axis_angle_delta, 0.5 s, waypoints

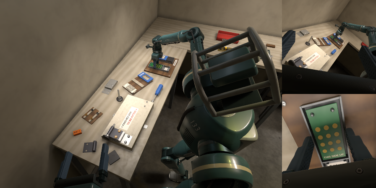R 277 -692 42, -1 0 -100, -31 -95 0, 56. L 461 228 425, 12 -99 -7, -93 -13 33, 110. Base. Camera 280 416 894, 8 -67 -74, -100 -10 -1

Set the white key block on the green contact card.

right position: 2.1 3.0 3.7; rotation: 0.04 0.01 1.00 12.0; gripper: 7.3
base: 0.0 0.0 0.0
